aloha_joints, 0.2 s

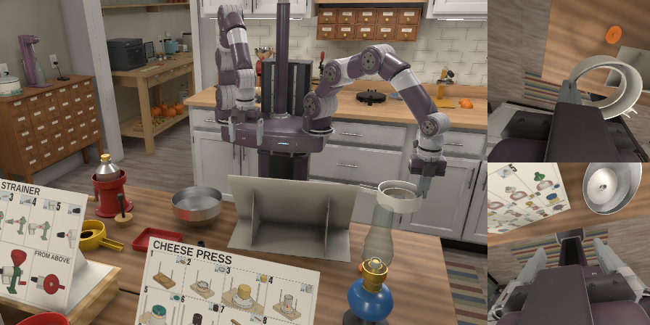R joints -35 0 7 134 0 39 36, 283 -37 1104, 0 0 -100, 0 -100 0, 94. L joints 54 32 22 77 0 47 -48, 343 568 1017, 0 1 -100, 11 -99 -1, 3. Torso joints 781. Base. Camera 1509 415 1588, -86 -32 -40, -35 94 -1
[0.947, 0.565, 0.392, 1.349, -0.003, 0.819, -0.831, 0.03, -0.617, 0.008, 0.114, 2.331, -0.005, 0.679, 0.620, 1.00, 0.781, 0.000, 0.000, 0.000]

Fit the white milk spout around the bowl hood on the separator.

[0.908, 0.402, 0.411, 1.486, -0.002, 0.839, -0.941, 0.00, -0.617, 0.007, 0.115, 2.331, -0.004, 0.677, 0.619, 1.00, 0.781, 0.000, 0.000, 0.000]
